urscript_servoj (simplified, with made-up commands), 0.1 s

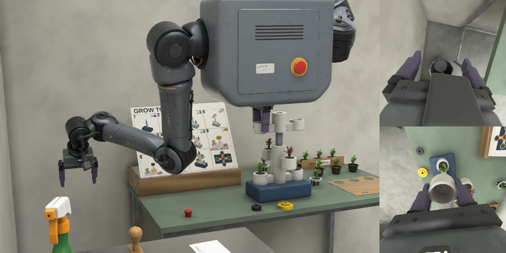R joints 111 39 -126 112 -64 7 -112, 448 -223 280, 0 0 -100, 100 2 0, 53. L joints 15 -11 39 104 56 -88 -96, 448 460 151, 43 0 -90, 0 -100 0, 94. Torso joints 560. Base. Camera -1192 606 624, 93 -31 -18, -32 -95 -2
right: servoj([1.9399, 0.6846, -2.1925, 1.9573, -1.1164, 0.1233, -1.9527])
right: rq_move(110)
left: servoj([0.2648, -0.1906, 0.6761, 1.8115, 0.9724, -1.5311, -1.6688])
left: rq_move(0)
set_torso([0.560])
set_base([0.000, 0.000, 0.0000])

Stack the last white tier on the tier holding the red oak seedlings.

right: servoj([1.9058, 0.6658, -2.2240, 1.9380, -1.0738, 0.0914, -1.9555])
right: rq_move(137)
left: servoj([0.2616, -0.1860, 0.6698, 1.8139, 0.9752, -1.5362, -1.6646])
set_torso([0.559])
